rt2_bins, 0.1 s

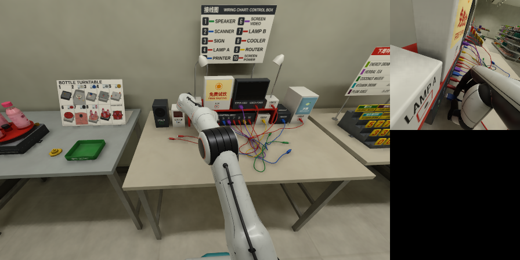R 855 19 31, 37 -4 -93, -4 -100 3, 2, tips 24 49 155, 25 81 158, 9 64 88, -14 61 79, -32 60 72. Base. Head -3 37. Camera 29 152 622, 80 -4 -60, -5 -100 0

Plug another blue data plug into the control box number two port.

0 129 128 128 128 128 126 255 128 128 128 128 128 128 128 128 128 128 128 128 128 128 128 128 128 128 128 128
